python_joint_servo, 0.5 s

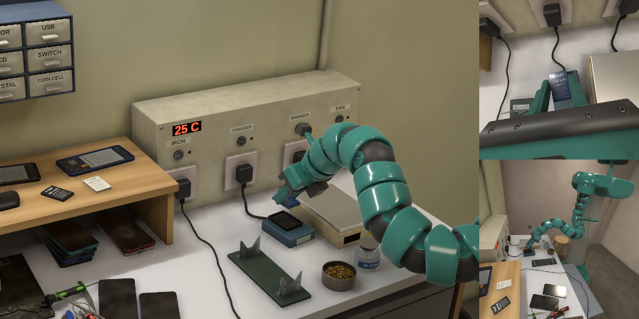R joints 52 4 -28 33 -57 -29 -23, 425 -602 96, 25 -55 -80, -91 -42 0, 33. Torso joints 669. Camera 923 789 910, -24 -86 -45, -97 24 6
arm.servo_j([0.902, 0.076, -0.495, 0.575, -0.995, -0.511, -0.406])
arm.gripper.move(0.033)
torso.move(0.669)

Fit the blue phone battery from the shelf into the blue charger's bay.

arm.servo_j([0.922, 0.066, -0.498, 0.572, -0.973, -0.500, -0.410])
arm.gripper.move(0.028)
